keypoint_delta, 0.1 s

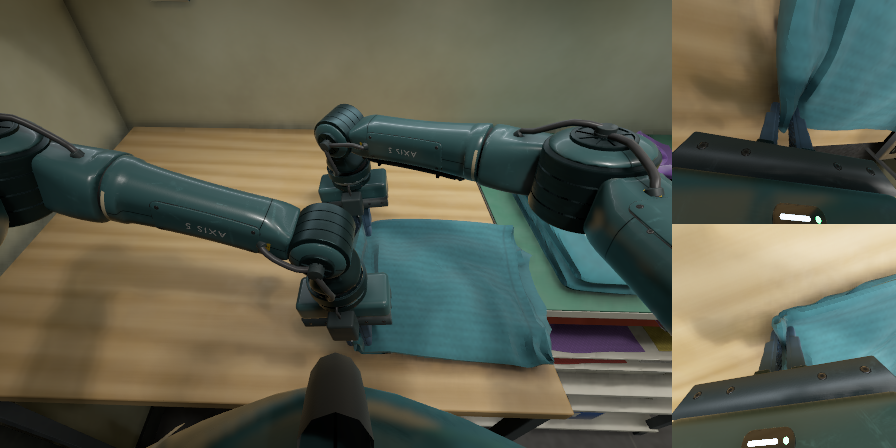R 51 454 428, 21 98 -2, 97 -21 -11, 8. L 33 455 216, 22 97 -2, 97 -22 -9, 14. Base. Head 0 46. Camera 1275, 0 72 70, 100 0 0

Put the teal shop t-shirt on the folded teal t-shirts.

R503497500502500500494502501 L502497499491502501503498499 B500500500 E500501
